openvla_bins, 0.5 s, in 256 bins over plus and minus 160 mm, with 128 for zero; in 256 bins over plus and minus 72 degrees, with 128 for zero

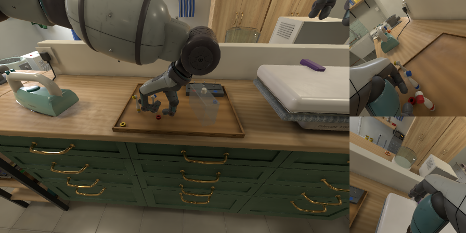R 349 -229 309, 0 76 65, 31 -61 73, 119, tips 21 -14 152, 30 130 154, 6 130 155. L -56 -10 489, -2 76 65, 97 17 -17, 12, tips 24 -35 133, 26 -80 135, 8 -54 92. Camera 345, 0 -76 -65

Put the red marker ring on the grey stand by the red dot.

128 128 128 128 128 128 255 128 128 128 128 128 128 128 128 128 125 134 135 128 128 128 25 128 127 128 128 126 128 128 128 131
